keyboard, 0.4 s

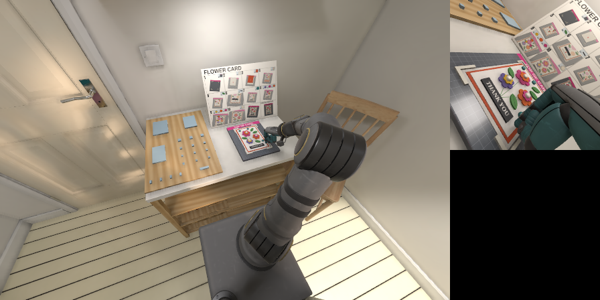R 208 544 511, -3 100 5, -56 -6 83, 0, tips 18 37 68, 14 41 105, 5 36 62. Base. Head -18 50. Camera 578, 0 77 64, 100 0 0

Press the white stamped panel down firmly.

> f8 s1
